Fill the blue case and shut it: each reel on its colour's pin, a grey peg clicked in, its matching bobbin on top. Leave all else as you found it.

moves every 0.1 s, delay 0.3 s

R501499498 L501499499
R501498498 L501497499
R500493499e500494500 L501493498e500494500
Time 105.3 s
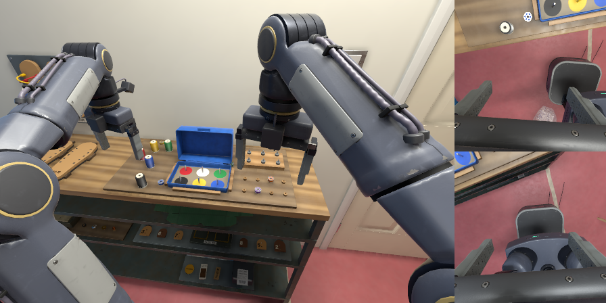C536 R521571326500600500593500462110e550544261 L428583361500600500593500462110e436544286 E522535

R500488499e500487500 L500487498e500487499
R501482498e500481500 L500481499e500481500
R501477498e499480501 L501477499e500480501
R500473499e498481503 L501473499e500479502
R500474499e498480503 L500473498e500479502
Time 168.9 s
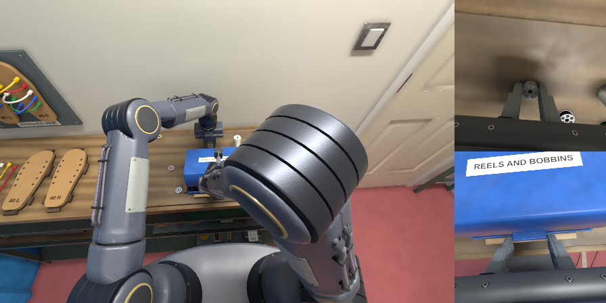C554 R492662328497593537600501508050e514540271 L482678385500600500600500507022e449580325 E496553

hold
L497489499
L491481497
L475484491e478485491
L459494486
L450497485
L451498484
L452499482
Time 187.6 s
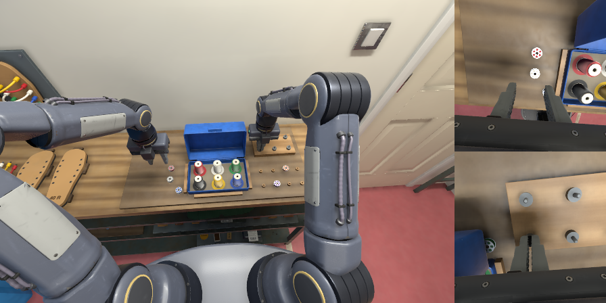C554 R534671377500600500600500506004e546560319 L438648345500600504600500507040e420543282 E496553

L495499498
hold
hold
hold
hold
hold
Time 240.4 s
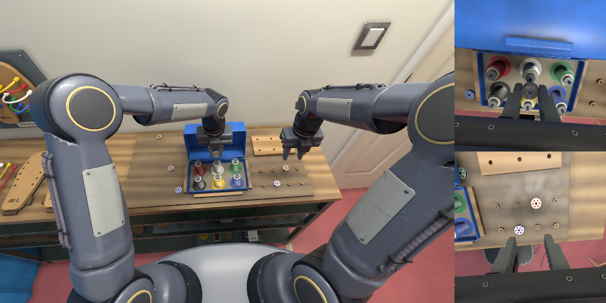C554 R555643346500600500600500507040e564537284 L490653355500600500600500507022e446553306 E496553

L500511499
L500506499
hold
hold
L499500499500500500515
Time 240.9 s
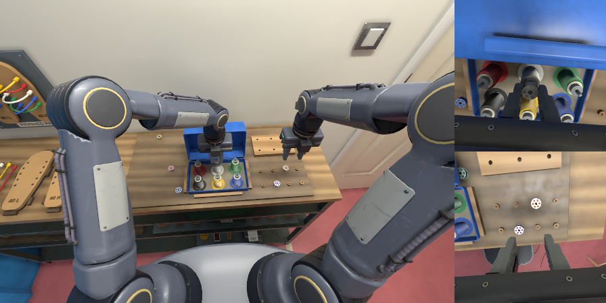C554 R555643346500600500600500507040e564537284 L490661355500600500600500507022e447556308 E496553

hold
hold
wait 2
L500499499
L500497499
L500486499
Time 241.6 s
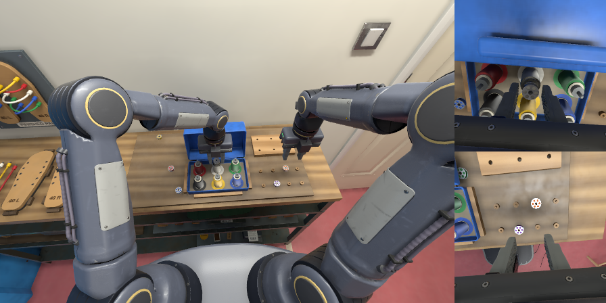C554 R555643346500600500600500507040e564537284 L490662355500600500600500507037e447556309 E496553

L496476499501500500503
L478480500
L458489500
L448498501
L445503501
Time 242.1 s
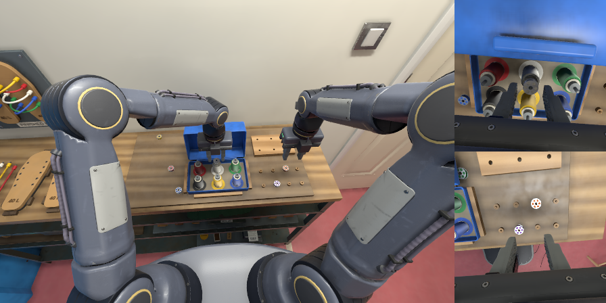C554 R555643346500600500600500507040e564537284 L488655355500600500600500507037e443553304 E496553

L446505500
L446506500
L448509501
L452515501
L470521500e485511506
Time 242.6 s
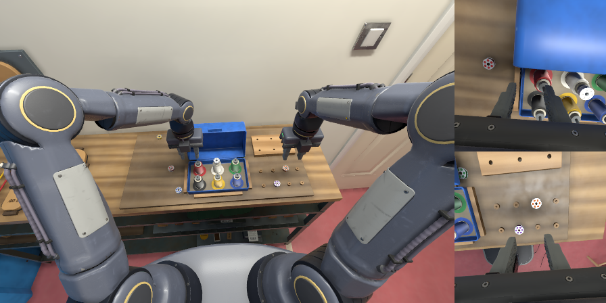C554 R555643346500600500600500507040e564537284 L460656355500600500600500507040e428551299 E496553

L487524499
L497516499
hold
hold
hold
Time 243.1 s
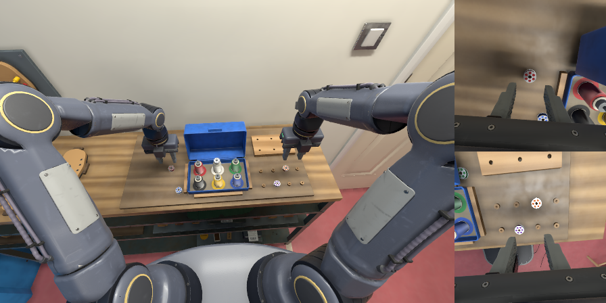C554 R555643346500600500600500507040e564537284 L443666356500600500600500507040e422555301 E496553

hold
hold
L501499500
hold
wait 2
L500512499
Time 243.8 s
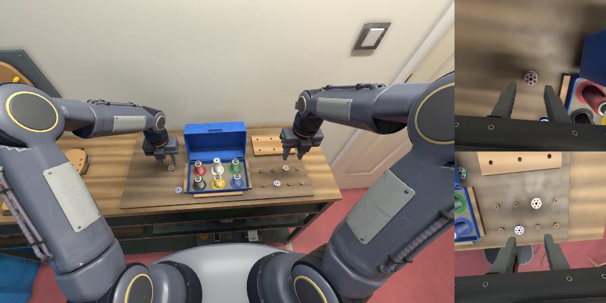C554 R555643346500600500600500507040e564537284 L443666356500600500600500507040e422555301 E496553

L500524499
L500527499
L500521499
L500512499
hold
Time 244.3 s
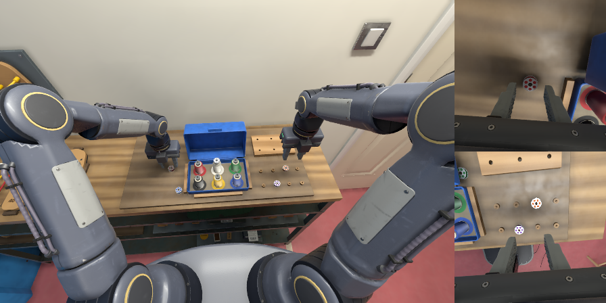C554 R555643346500600500600500507040e564537284 L443673356500600500600500507040e422558304 E496553

hold
L500499499500500500460
hold
hold
hold
hold
